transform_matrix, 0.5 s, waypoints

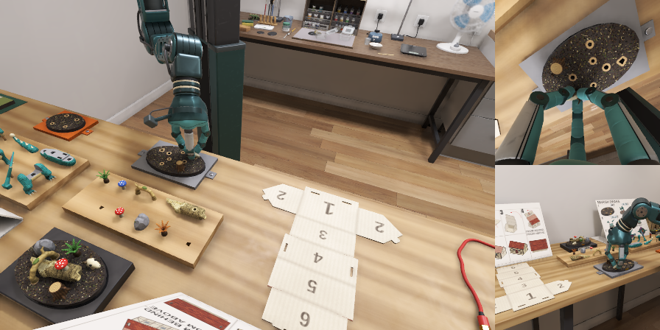R 128 354 39, 1 -2 -100, -40 -92 1, 7, tips 0 -14 153, 7 4 152, -12 7 153. Base. Camera 307 887 477, -42 -62 -66, -85 52 5
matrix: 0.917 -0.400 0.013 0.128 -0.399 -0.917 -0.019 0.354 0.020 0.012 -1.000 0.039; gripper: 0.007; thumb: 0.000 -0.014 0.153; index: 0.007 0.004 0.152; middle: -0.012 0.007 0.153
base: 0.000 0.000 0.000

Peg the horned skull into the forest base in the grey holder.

matrix: 0.917 -0.399 0.013 0.128 -0.399 -0.917 -0.018 0.354 0.020 0.011 -1.000 0.035; gripper: 0.000; thumb: 0.000 -0.010 0.152; index: 0.005 0.003 0.151; middle: -0.008 0.003 0.151
